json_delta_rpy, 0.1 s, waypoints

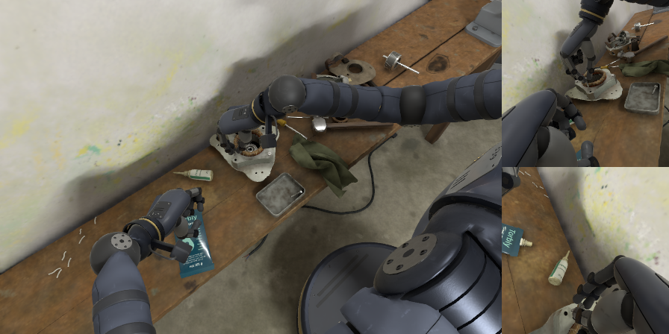R 535 137 106, 4 3 -100, 78 62 6, 3, tips 15 36 125, 24 54 125, 6 55 126, -10 40 64, -21 39 58. L 438 310 121, -11 -38 -92, -63 74 -23, 7, tips 18 -31 106, 18 -63 108, 7 -44 74, -10 -40 66, -21 -40 59. Base. Camera 137 405 783, 41 -33 -85, -66 -75 -3

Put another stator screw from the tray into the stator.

{"right": {"position": {"x": 0.9, "y": 0.5, "z": -16.2}, "rotation": {"roll": -0.3, "pitch": 0.3, "yaw": -0.4}, "grip": 0.00, "thumb": {"thumb_x": -0.1, "thumb_y": 1.1, "thumb_z": -0.5}, "index": {"index_x": -0.2, "index_y": -1.1, "index_z": -0.2}, "middle": {"middle_x": 0.0, "middle_y": -2.0, "middle_z": -1.0}, "ring": {"ring_x": 0.0, "ring_y": 0.1, "ring_z": -0.3}, "little": {"little_x": 0.3, "little_y": 0.0, "little_z": 0.0}}, "left": {"position": {"x": -1.7, "y": 24.4, "z": 0.5}, "rotation": {"roll": 1.4, "pitch": -5.4, "yaw": -0.1}, "thumb": {"thumb_x": 0.1, "thumb_y": 0.4, "thumb_z": 1.0}, "index": {"index_x": 0.0, "index_y": 0.1, "index_z": -0.1}, "middle": {"middle_x": 0.0, "middle_y": -0.3, "middle_z": -0.3}, "ring": {"ring_x": -0.1, "ring_y": -1.2, "ring_z": -0.7}, "little": {"little_x": -0.3, "little_y": 0.1, "little_z": -0.5}}, "base": {"forward": 0.0, "left": 0.1, "turn_left": 0.1}}
